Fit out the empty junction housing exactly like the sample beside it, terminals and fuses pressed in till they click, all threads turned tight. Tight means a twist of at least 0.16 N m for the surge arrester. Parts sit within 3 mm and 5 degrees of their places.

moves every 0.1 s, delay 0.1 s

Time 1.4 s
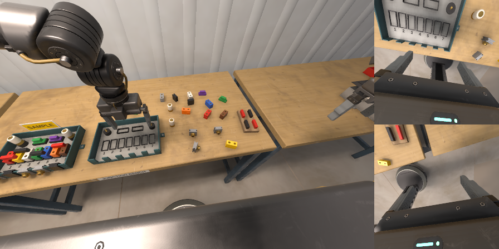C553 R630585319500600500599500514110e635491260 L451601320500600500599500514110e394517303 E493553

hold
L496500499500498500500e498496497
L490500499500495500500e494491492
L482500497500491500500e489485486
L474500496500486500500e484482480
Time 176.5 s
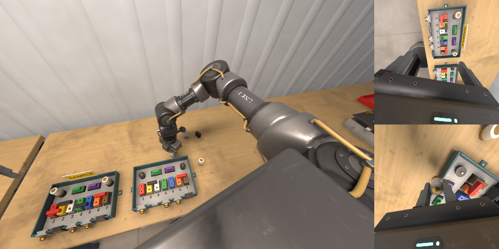C549 R474670338500600500586500450029e521565354 L374601268500600500506500600110e356516212 E472549

R448499468500481500500
R448499467500480501500
R449499468500480501500
R451500468500481500500
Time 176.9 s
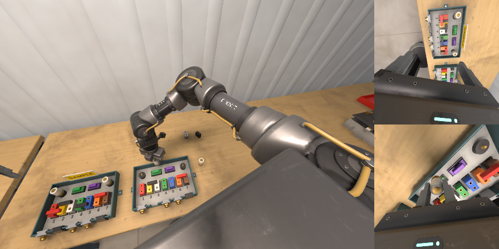C549 R454670325500600500597500475029e502566343 L374602268500600500506500600110e356516212 E472549

R454501470500482500500
R466506478500486500500
R478510487500491501500
R490509494500496501500
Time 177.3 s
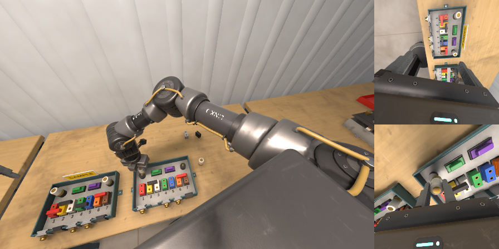C548 R440672316500600500600500494029e489568331 L374602268500600500506500600110e357516212 E472549

R496505498
hold
hold
hold
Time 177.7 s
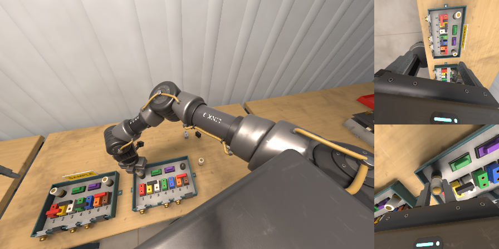C549 R438673315499600500600501495029e487569330 L374602268500600500506500600110e356516212 E472549

hold
hold
R501503501
R501506502
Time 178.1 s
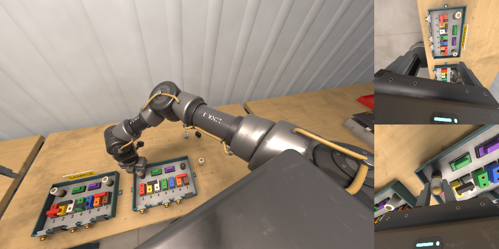C549 R439674316500600500600500495029e487569330 L374602268500600500506500600110e356516212 E472549

R500508501
R500508500
R500508499
R500508500
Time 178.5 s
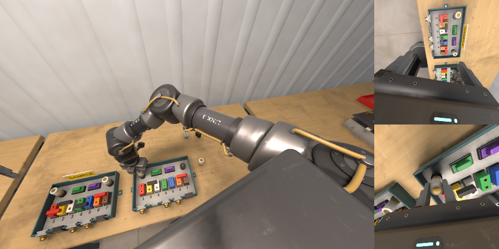C549 R439677316500600500600500495029e487572329 L374602268500600500506500600110e356516212 E472549

R500506500
R500504500500503500500
R500503500500522500500
R500503500500542500500
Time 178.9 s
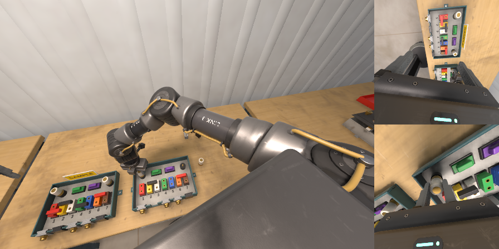C548 R438678316500600500599500485029e487574329 L374602268500600500506500600110e356516212 E472549

R500503500500555500500
R500503500500558500500
R500503500500559500500
R500503500500558500500
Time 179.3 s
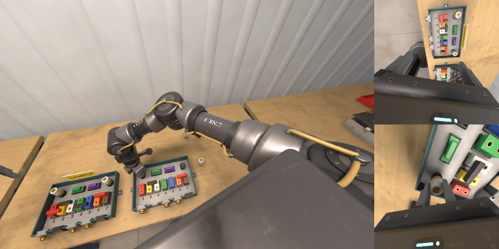C548 R438678316500600500562500422029e490580330 L374602268500600500506500600110e356516212 E472549

R500503500500558500500
R500503501500559500500
R500503501500558500500
R500503501500559500500
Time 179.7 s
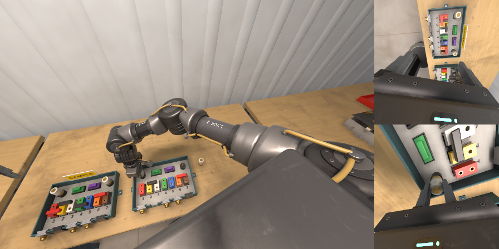C548 R438678316500600500489500401029e492586329 L374602268500600500506500600110e356516212 E472549

R500503501500559500500e502507498
R500503501500559500500e500500499
R500503501500559500500e500500499
R500503502500558500500e500502499
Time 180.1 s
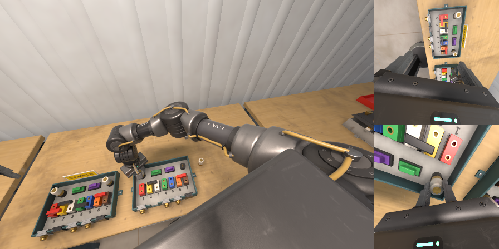C548 R438679316500600500422500438029e492587329 L374602268500600500506500600110e356516212 E472549

R500503502500559501500e501501501
R500503502500558501500e501501501
R500503502500559500500e501502500
R500503502500559500500e501502500
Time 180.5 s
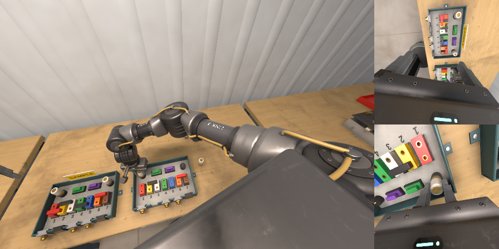C548 R438679316500600500401500512029e492587329 L374602268500600500506500600110e356516212 E472549

R500503502500558500500e501504499
R501503502500559500500e501501500
R501503502501559500500e501500500
R501502502501559500500e501501500
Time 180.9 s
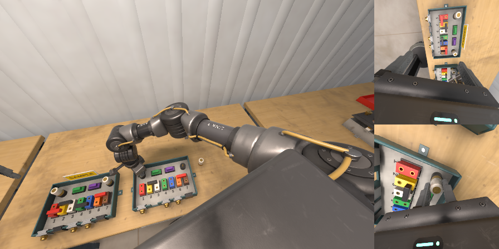C548 R438679316500600500438500578029e492588329 L374602268500600500506500600110e356516212 E472549

R501502502500559500500e502501501
R501502501500559500500e501502500
R501502501501558500500e501501500
R501502501501559500500e501500500
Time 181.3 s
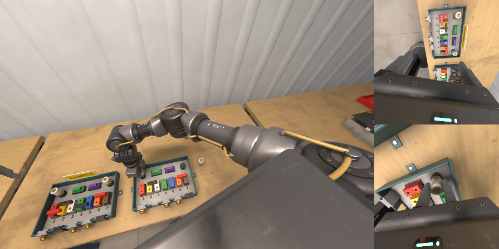C548 R438679316500600500512500599029e493588329 L374602268500600500506500600110e356516212 E472549

R501502501500558500500
R501502501500555500500e502508498
R501502501501536500500
R501502501500517500500
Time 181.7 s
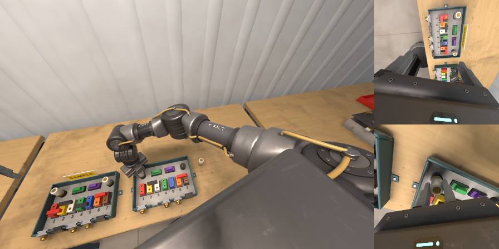C549 R438679316500600500571500570029e493590328 L374602268500600500506500600110e356516212 E472549

hold
hold
R501502500500500500510
hold
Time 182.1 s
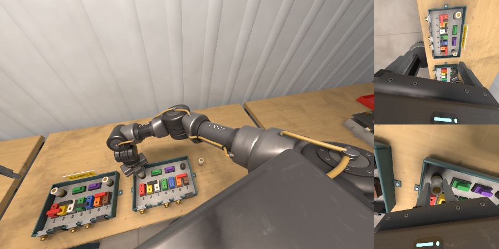C548 R438679316500600500574500567029e493590329 L374602268500600500506500600110e356516212 E472549

hold
hold
R500500500501497500500
R500500500501477500500
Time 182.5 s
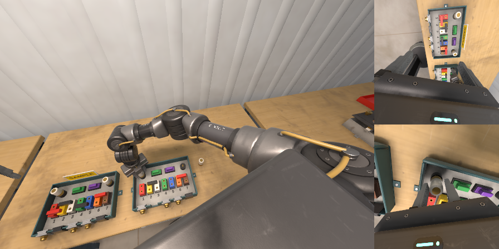C549 R438680316500600500573500568039e494590328 L374602268500600500506500600110e356516212 E472549

R500500500500456500500
R500500500500442500500
R500499500500440500500e494483503
R501499500500439500500
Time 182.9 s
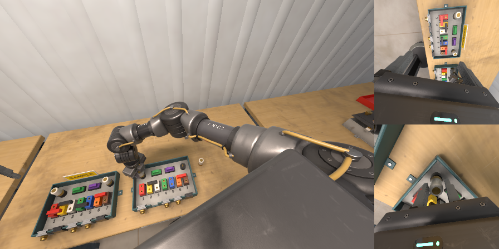C549 R438680316500600500514500599039e492586329 L374602268500600500506500600110e356516212 E472549

R501499500500439500500
R500500500500439500500
R500500500500440499500e491482497
R500500501500440499500e493487497
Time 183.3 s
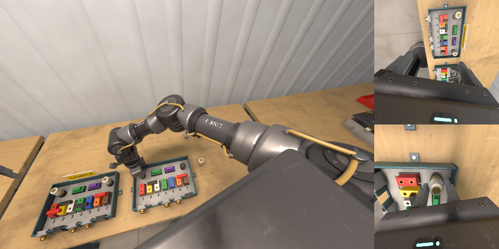C549 R438679316500600500436500577039e489579329 L374602268500600500506500600110e356516212 E472549

R500500500500439500500e497494499
R500500500500439500500e500499500
R501500500500439500500e500498500
R501500500500439500500e500499500
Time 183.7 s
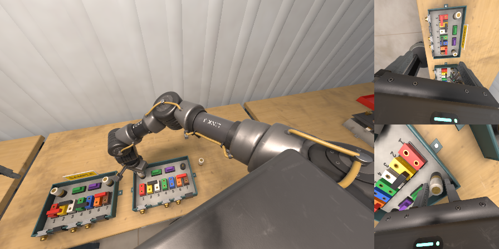C549 R438679316500600500400500505039e488577329 L374602268500600500506500600110e356516212 E472549

R500500500500439500500
R500500500500439500500e497494499
R500499500500439500500e499495500
R500500499500439500500e500498500
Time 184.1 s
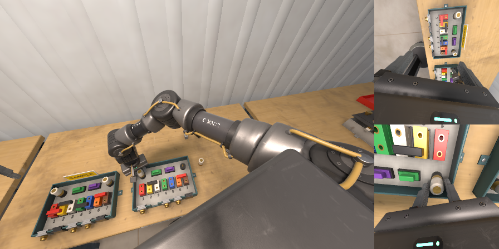C549 R439680316500600500429500430039e487575328 L374602268500600500506500600110e356516212 E472549

R500500500500439500500e500499500
R500500500500439500500e500500500
R501500500500439500500e501501501
R500499500500439500500e502500501
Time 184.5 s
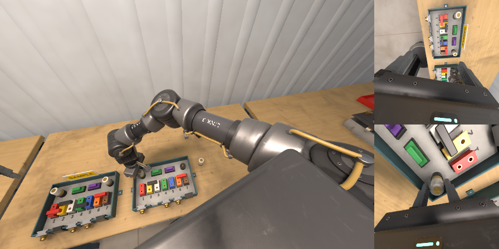C549 R438679316500600500504500400039e487575328 L374602268500600500506500600110e356516212 E472549

R500500500500439500500e500499500
R500500500500439500500e500499500
R500500500500439500500e500500500
R501500500500439500500
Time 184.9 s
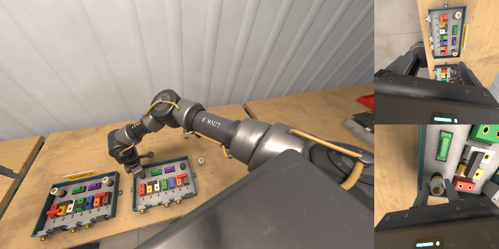C549 R438679316500600500576500435039e487575328 L374602268500600500506500600110e356516212 E472549

R500500500500439500500e496491498
R500499500500438500500
R500499500500443500500
R501500501500462500500
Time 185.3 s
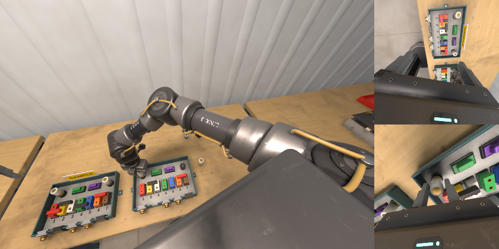C549 R438679316500600500599500511039e485570327 L374602268500600500506500600110e356516212 E472549

hold
R500500500500497500500
R500499500500500500461
hold
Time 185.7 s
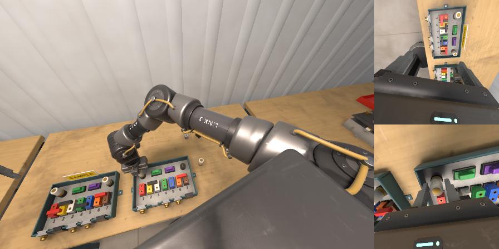C549 R438679316500600500597500526034e484569327 L374602268500600500506500600110e356516212 E472549

hold
hold
R501500500500504500500
R501500500500523500500
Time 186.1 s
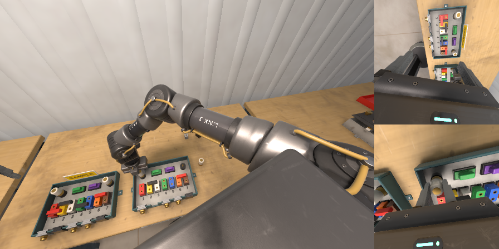C549 R438679316500600500597500524029e485569327 L374602268500600500506500600110e356516212 E472549

R501500500500545500500
R500500500500558500500
R500500500500561500500
R500500500500561500500
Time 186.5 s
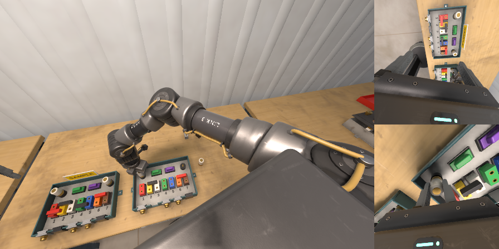C549 R438679316500600500590500457028e487575328 L374602268500600500506500600110e356516212 E472549

R500500500500561500500
R499500500500561500500
R499500500500561500500
R499500500500561500500
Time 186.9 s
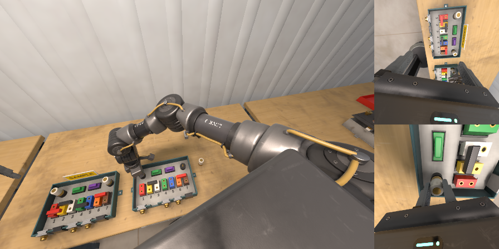C549 R439679316500600500529500404028e490582329 L374602268500600500506500600110e356516212 E472549

R499500501500560500500
R499500501500562501500
R499500501500561501500e503511499
R499500501500560501500e502504500
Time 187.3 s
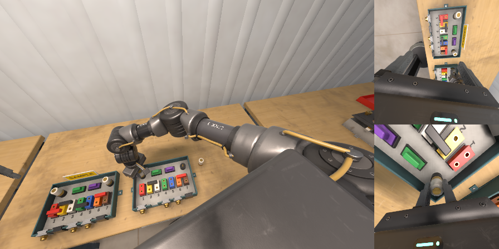C548 R439680316500600500449500414028e493588329 L374602268500600500506500600110e356516212 E472549

R499500502500561501500e501500501
R499500502500561501500e500500501
R499500502500561501500e501501501
R500500502500561501500e501499502
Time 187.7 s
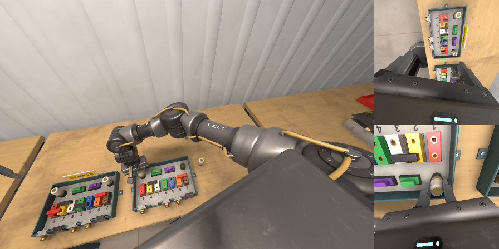C548 R439680316500600500402500479028e493588329 L374602268500600500506500600110e356516212 E472549

R500500502501561501500e501500501
R500500502501561500500e501500500
R501500502501561500500e501501500
R501499502501562500500e502500501
